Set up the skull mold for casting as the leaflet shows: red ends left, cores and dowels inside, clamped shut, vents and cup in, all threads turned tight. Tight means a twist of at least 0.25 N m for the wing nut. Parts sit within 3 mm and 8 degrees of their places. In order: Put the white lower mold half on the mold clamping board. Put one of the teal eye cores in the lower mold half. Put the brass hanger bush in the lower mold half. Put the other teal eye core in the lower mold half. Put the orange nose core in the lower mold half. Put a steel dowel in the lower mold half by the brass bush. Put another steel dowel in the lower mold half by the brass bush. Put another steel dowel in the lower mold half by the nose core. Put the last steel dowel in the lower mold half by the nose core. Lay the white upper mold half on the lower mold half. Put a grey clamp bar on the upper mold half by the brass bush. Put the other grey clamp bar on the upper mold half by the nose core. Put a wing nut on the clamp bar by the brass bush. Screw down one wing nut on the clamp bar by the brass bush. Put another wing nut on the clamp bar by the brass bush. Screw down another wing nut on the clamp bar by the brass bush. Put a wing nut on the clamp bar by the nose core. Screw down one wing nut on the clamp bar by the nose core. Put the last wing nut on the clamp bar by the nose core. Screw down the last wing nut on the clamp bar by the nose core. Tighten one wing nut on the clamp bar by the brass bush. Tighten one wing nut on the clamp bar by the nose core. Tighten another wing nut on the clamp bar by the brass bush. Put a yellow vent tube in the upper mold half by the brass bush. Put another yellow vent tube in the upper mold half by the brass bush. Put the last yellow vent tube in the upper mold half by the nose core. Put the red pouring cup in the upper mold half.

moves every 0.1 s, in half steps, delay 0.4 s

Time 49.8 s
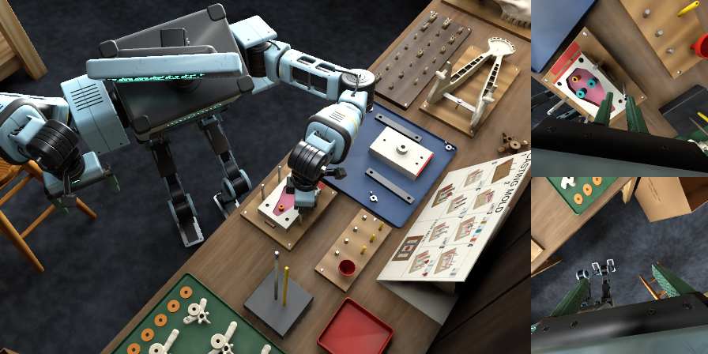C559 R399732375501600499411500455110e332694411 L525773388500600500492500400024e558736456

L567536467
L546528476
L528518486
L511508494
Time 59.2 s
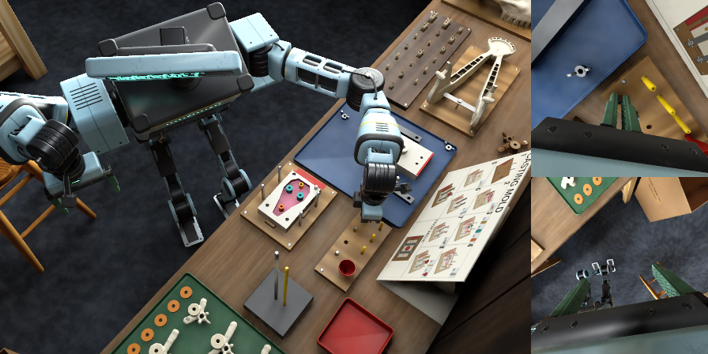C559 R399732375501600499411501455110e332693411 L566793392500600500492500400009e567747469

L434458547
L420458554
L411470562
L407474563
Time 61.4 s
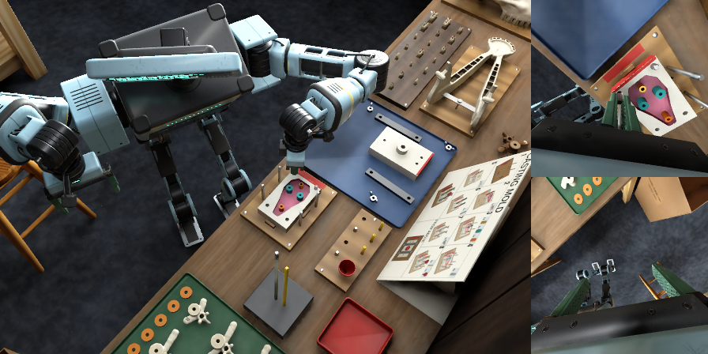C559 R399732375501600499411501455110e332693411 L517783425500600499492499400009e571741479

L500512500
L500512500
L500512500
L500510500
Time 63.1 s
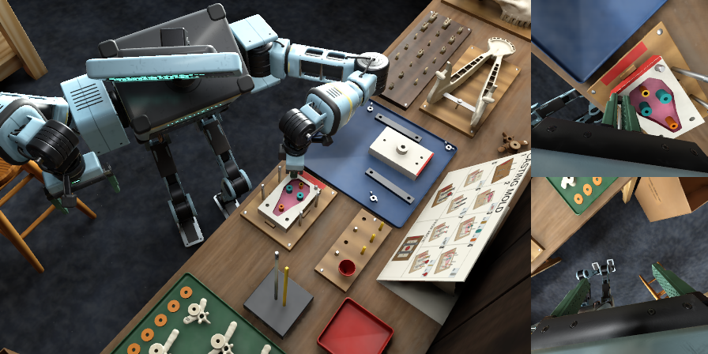C559 R399732375501600499411501455110e332693411 L517787425500600499492499400017e571743480

L500484500
L507472492
L522466479
L539460461500500500503
L552452448
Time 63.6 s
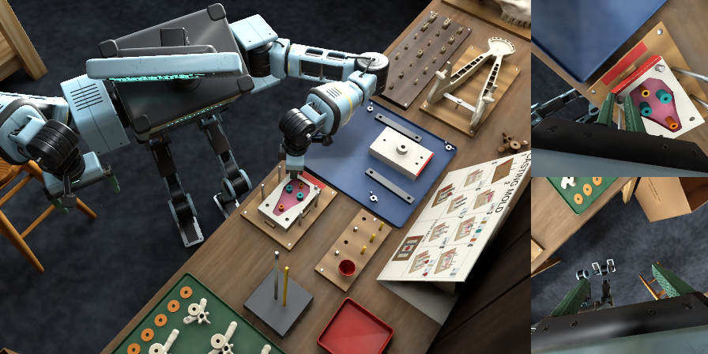C559 R399732375501600499411501455110e332693411 L517786425500600499492499400019e571742479

L561454440
L564464437
L566484435e488492474
L569508432e488498472
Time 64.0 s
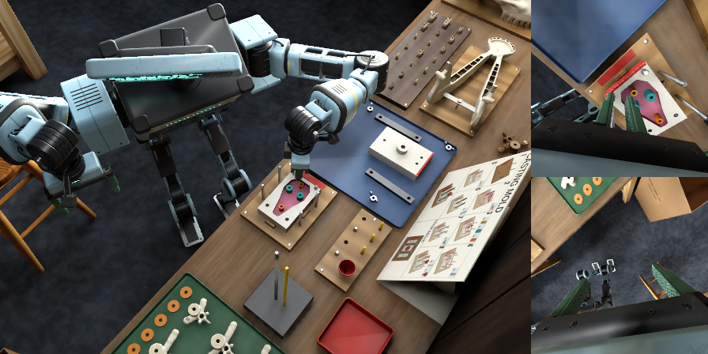C559 R399732375501600499411500455110e332693411 L525777417500600499492499400022e570739478

L569526430e487504468
L569540432
L568544434500500498500
L564544435
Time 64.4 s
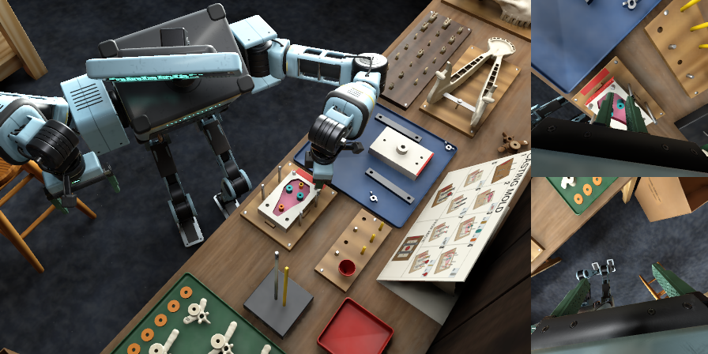C559 R399732375501600499411500455110e332693411 L539773403499600499492499400022e568738472

L554538445
L539530461
L524520477500500498500
L510510490
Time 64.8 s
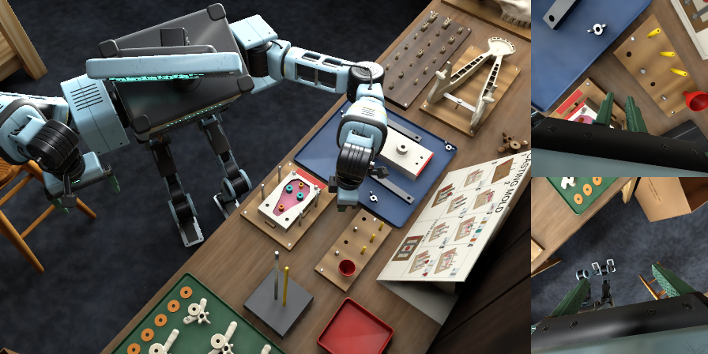C559 R399732375501600499411500455110e332693411 L551780391499600500492500400022e564741464

hold
hold
L500518500
L500536500
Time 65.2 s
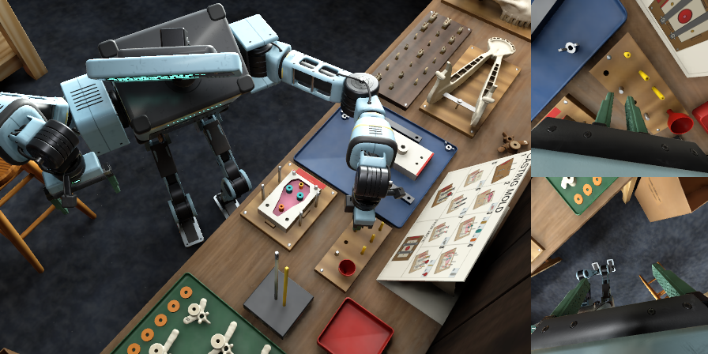C559 R399732375501600499411500455110e332693411 L558785383500600500492500400022e561743459

L500542500
L500534500
L500520500
hold
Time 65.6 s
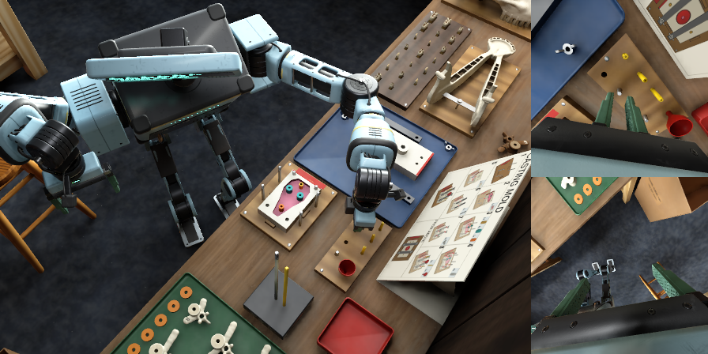C559 R399732375501600499411501455110e332693411 L558789383500600500492500400022e562745460

hold
L500500500500500500478
hold
hold
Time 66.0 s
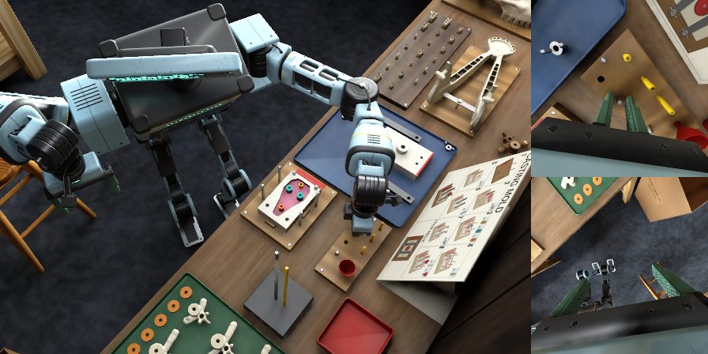C559 R399732375501600499411501455110e332693411 L559794383500600500492500400022e562747460

hold
L500496500
L500482500e498484502
L496466501
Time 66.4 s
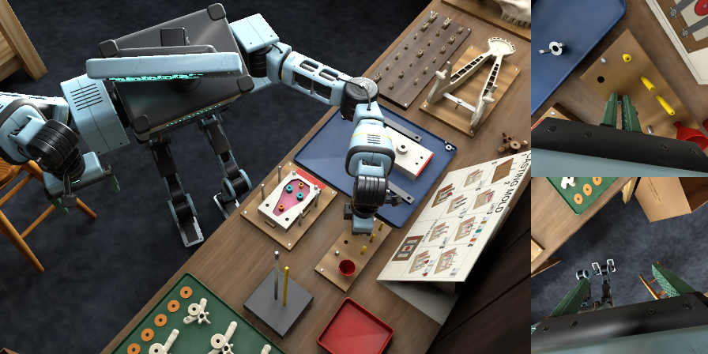C559 R399732375501600499411501455110e332693411 L559794383500600500492500400009e562747460

L474456502
L448456505
L428448507
L416440510
L410436509e487466486
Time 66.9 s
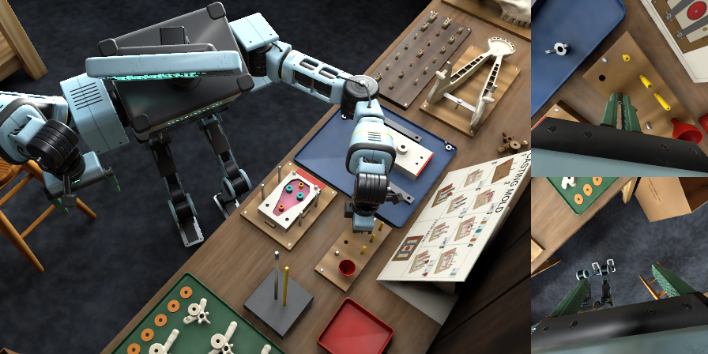C559 R399732375501600499411501455110e332693411 L556788383500600500492500400009e562744460

L410438509e483466485
L410446509e479456486
L414456508e477452487
L422484509e481474486
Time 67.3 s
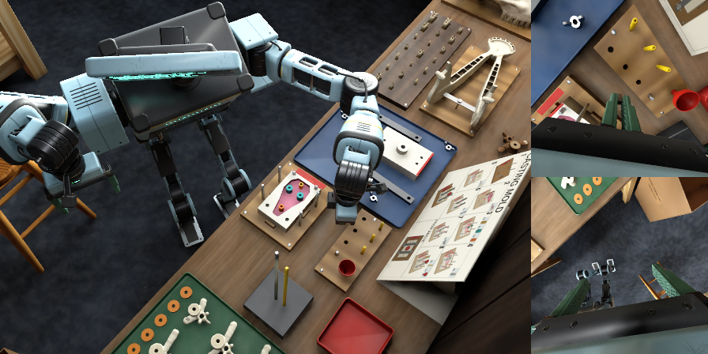C559 R399732375501600499411501455110e332693411 L542777385500600499492499400009e560738458

L432510506
L448544505
L462566504
L476562503498500502500
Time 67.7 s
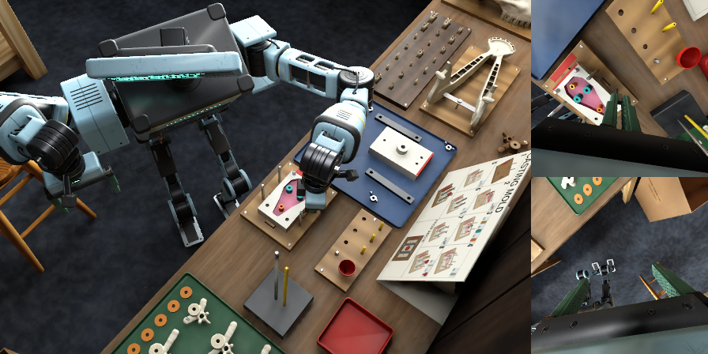C559 R399732375501600499411500455110e332693411 L523767387500600500492500400009e555730455

L486544501
L496524501
hold
L500500500
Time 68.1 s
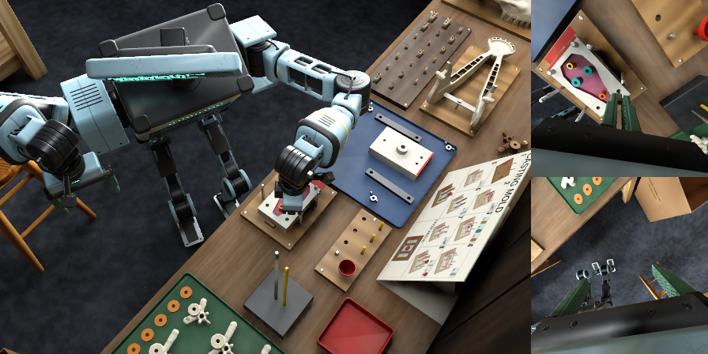C559 R399732375501600499411501455110e332693411 L513777388500600500492500400009e555735452

hold
hold
L500504500
L498508498
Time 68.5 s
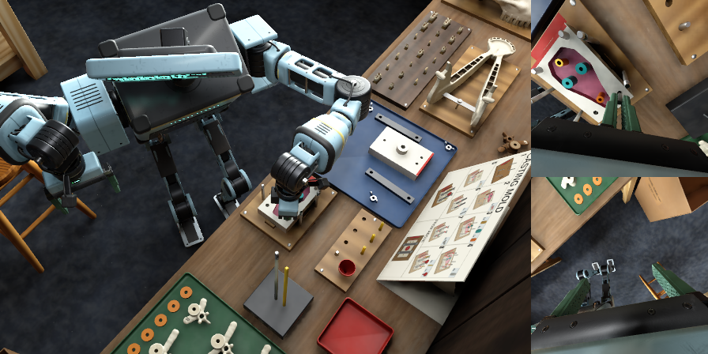C559 R399732375501600499411501455110e332693411 L511781389499600499492499400009e555737452

L498512498
L500512500
L500512500
L500512500
L500512500
L500512500
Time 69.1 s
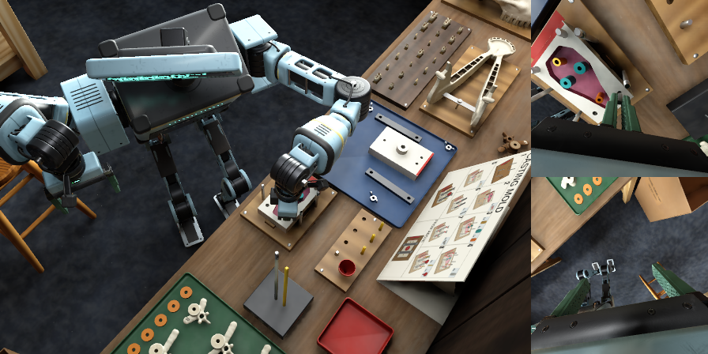C559 R399732375501600499411501455110e332693411 L511783388499600499492499400009e555738452

L500510500e500498500
L500510500
L500506500
hold
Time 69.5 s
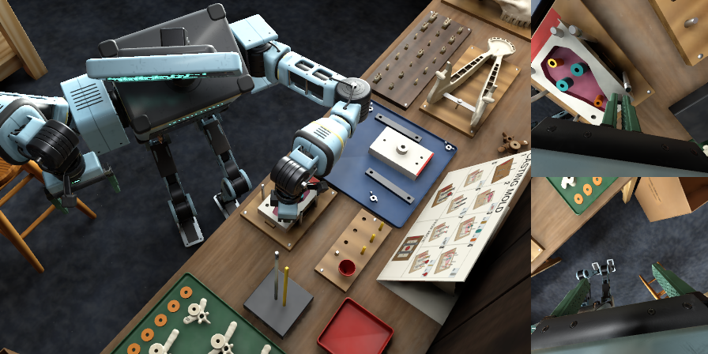C559 R399732375501600499411501455110e332693411 L511785388499600499492499400009e555740452

hold
L500504500502500500510
hold
hold
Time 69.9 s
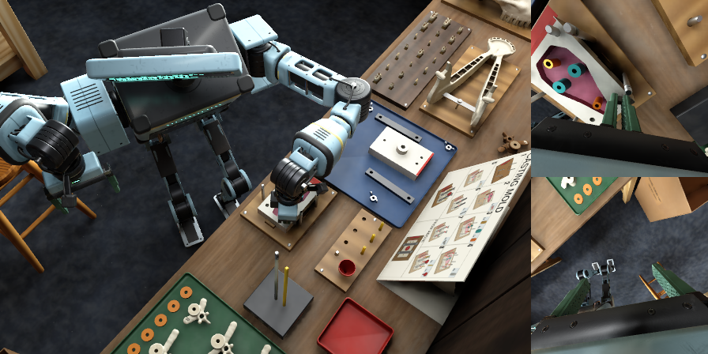C559 R399732375501600499411501455110e332694411 L511787388499600499492499400009e555739452

hold
L500496500
L500486500
L504468499
L509448494
L516434488500502500503
